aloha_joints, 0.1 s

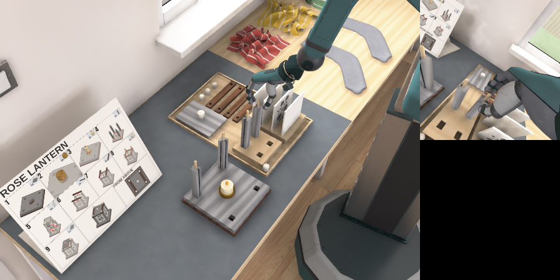R joints 83 44 123 -26 20, 145 -496 180, 22 -3 -98, -16 -99 0, 32, tips 14 23 124, 24 71 126, 7 71 126. Torso joints 780. Base. Camera 1084 -155 1197, -56 -31 -77, -47 88 -1
[1.452, 0.773, 2.149, -0.456, 0.357, 0.34, 0.014, 0.023, 0.124, 0.024, 0.071, 0.126, 0.007, 0.071, 0.126, 0.780, 0.000, 0.000, 0.000]

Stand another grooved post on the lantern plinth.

[1.451, 0.835, 2.127, -0.498, 0.357, 0.25, 0.015, 0.029, 0.124, 0.024, 0.063, 0.126, 0.007, 0.065, 0.126, 0.780, 0.000, 0.000, 0.000]
